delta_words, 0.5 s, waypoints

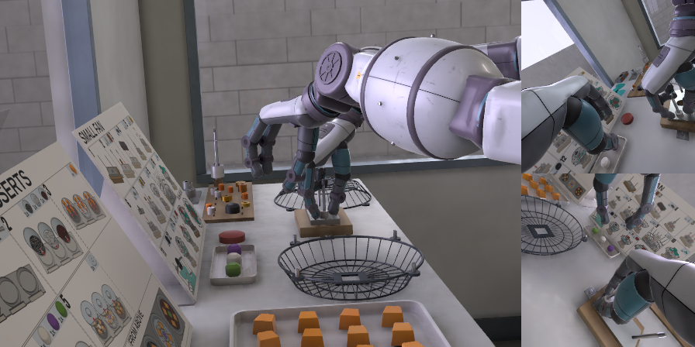R 102 335 1293, 0 100 0, -89 0 -45, 8, tips 21 38 153, 23 77 154, 9 55 80. L 15 239 1166, -24 94 25, 66 35 -67, 40, tips 22 -28 153, 30 -88 154, 6 -88 154. Base. Camera 386, -1 20 98, 100 5 0

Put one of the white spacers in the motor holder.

R up 32 open 1t500500500i500500500m500499500 L close 1t500500500i500501500m500501500 B500500500
